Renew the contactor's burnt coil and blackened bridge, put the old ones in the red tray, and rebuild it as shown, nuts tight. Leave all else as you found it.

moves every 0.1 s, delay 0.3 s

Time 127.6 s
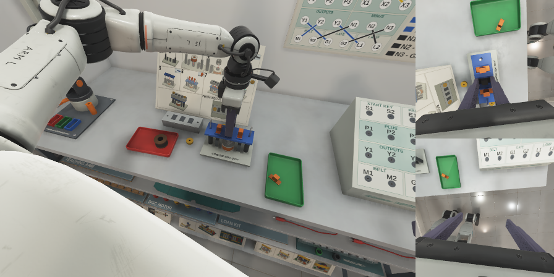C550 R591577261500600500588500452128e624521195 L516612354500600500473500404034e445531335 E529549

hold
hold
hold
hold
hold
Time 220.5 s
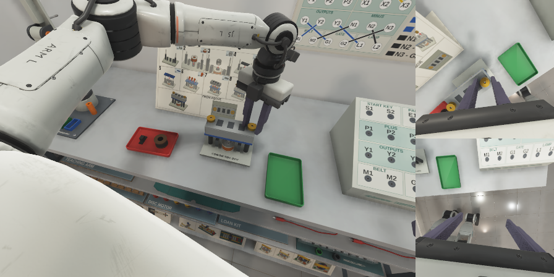C550 R591577261500600500588500452128e624521195 L532605349500600500588500453037e459529333 E529549

L500500500500446500500e501492498
L501500500500446500500
L500500500500446500500
L500500500500448500463
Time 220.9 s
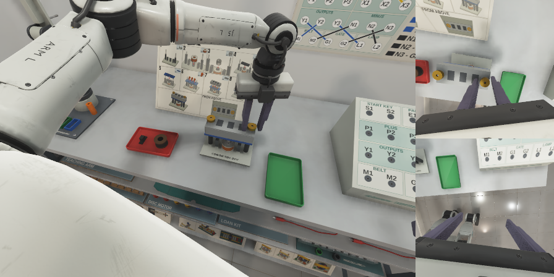C550 R591577261500600500588500452128e624521195 L532605350500600500597500523037e460526332 E529549

L500500500500457500500
L500500500500470500500
L500500500500484500500
hold
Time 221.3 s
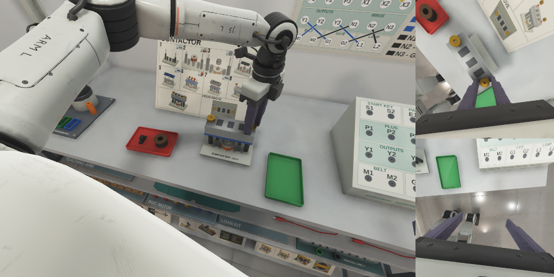C550 R591576261500600500588500452128e624521195 L532605350500600500552500585037e460524332 E529549

hold
hold
hold
L500500500500520500500
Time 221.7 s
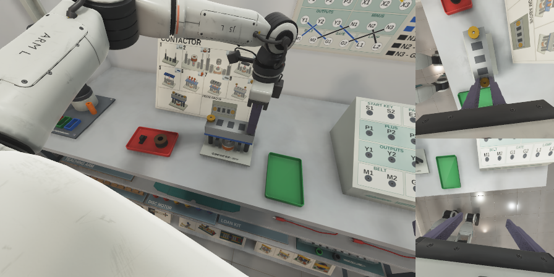C550 R591576261500600500588500452128e624521195 L532605350500600500533500594025e460524332 E529549

L500500500500540500500
L500500500500550500500
L500500500500554500500
L500500500500557500500
L500500500500557500500
